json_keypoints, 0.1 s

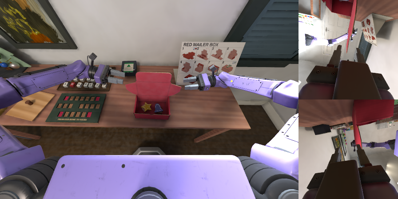R 525 -227 893, 5 97 -22, -100 5 1, 48. L 500 147 971, -6 -97 -22, 100 -6 0, 41. Base. Head 0 58. Camera 119 0 1363, 53 0 -85, 0 -100 0
{"right": {"points": [518.8, -344.1, 919.4, 558.6, -229.1, 892.3, 491.0, -225.4, 892.9]}, "left": {"points": [506.6, 264.2, 997.4, 530.0, 145.7, 970.7, 469.5, 149.1, 970.9]}, "base": [0.0, 0.0, 0.000], "head": [-0.001, 1.014]}

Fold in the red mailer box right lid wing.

{"right": {"points": [520.9, -336.1, 919.3, 560.7, -221.1, 892.1, 493.2, -217.5, 892.7]}, "left": {"points": [505.7, 250.2, 994.2, 529.2, 131.6, 967.5, 468.6, 135.1, 967.8]}, "base": [0.0, 0.0, -0.001], "head": [-0.003, 1.013]}
